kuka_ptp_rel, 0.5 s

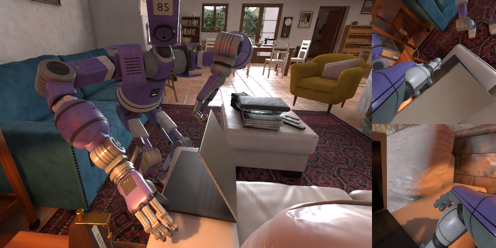R joints -41 114 48 88 143 12 -2, 684 -351 218, 43 48 -77, 89 -38 26, 96, tips 20 -10 124, 21 101 126, 4 101 125, -12 102 121. L joints 140 4 -81 67 103 -87 -79, 592 -87 378, 45 11 -89, 67 62 41, 0, tips 64 -96 80, 23 -81 104, 5 -84 111, -13 -76 104. Torso joints 154. Camera 981 -541 624, -70 58 -41, 63 77 1

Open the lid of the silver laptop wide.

R: PTP_REL {A1 -1.00, A2 0.14, A3 0.80, A4 -0.48, A5 -0.62, A6 -0.11, A7 0.46}
R: GRIP(81.0)
R: SET_thumb({thumb_x -4.2, thumb_y 2.9, thumb_z 0.6})
L: PTP_REL {A1 -1.22, A2 7.42, A3 2.68, A4 -4.13, A5 -0.72, A6 1.32, A7 -12.37}
L: SET_index({index_x 0.2, index_y 1.2, index_z 0.1})
L: SET_ring({ring_x -0.1, ring_y -1.7, ring_z 1.4})
SET_torso({t1 1.5})
